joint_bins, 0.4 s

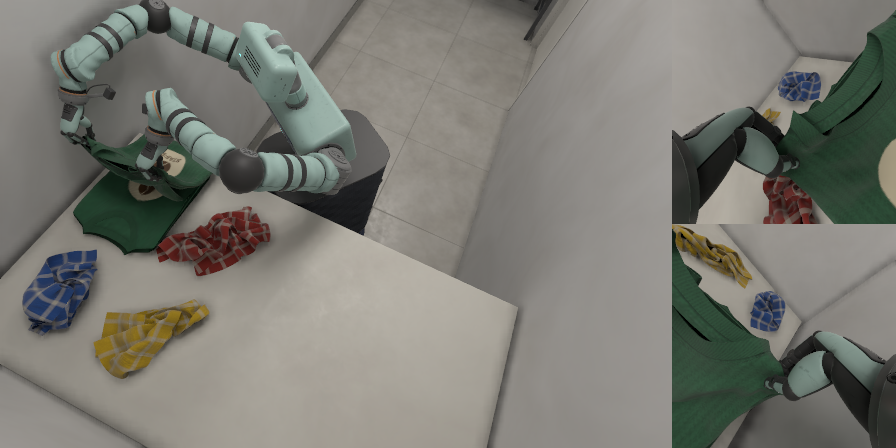R joints 124 64 -91 78 130 -68 22, 660 -158 1024, -1 0 -100, 80 60 -1, 0, tips 17 24 104, 18 39 104, 4 35 104. L joints 143 41 -97 98 130 -111 148, 529 21 1024, -1 0 -100, -86 -51 0, 1, tips 10 -24 104, 18 -36 103, 3 -38 106. Torso joints 128. Base. Camera 463 703 1898, -30 -34 -89, -87 49 10

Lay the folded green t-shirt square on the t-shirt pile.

112 105 131 104 119 141 116 2 128 128 128 128 128 128 128 128 128 107 132 123 126 102 139 122 2 128 128 128 128 128 128 128 128 128 128 128 128 128
